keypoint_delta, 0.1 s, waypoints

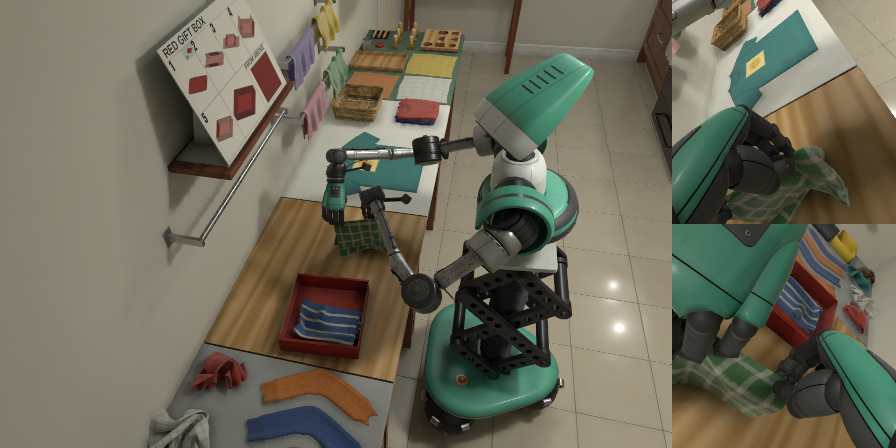R -51 1167 1262, 0 100 1, -11 2 -99, 0, tips 17 46 122, 21 59 126, 5 54 124, -12 51 122, -28 52 109. L 76 1161 1251, 0 100 0, -8 0 -100, 0, tips 16 -45 122, 22 -57 126, 3 -53 124, -12 -50 122, -27 -51 109. Base. Camera 1303, -4 68 73, 100 6 0

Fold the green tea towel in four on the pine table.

R497472493499500497499500497t505533479i498474488m500491496r500501500l500500500 L496471486501499499500499499t506467479i497525488m502509495r500500500l500498500 B500499500
